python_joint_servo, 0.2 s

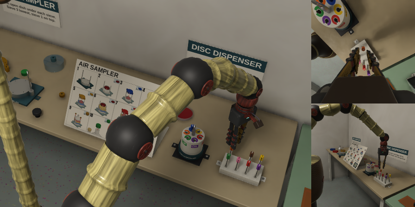R joints -1 40 22 67 0 50 -79, 744 12 920, 0 0 -100, 98 -18 0, 25. Torso joints 263. Base. Camera -258 -481 2105, 53 49 -69, 71 -70 5
arm.servo_j([-0.016, 0.704, 0.381, 1.175, -0.001, 0.875, -1.378])
arm.gripper.move(0.025)
torso.move(0.263)
base.move(0.000, 0.000, 0.000)

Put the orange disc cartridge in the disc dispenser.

arm.servo_j([-0.017, 0.732, 0.389, 1.164, -0.002, 0.853, -1.376])
arm.gripper.move(0.009)
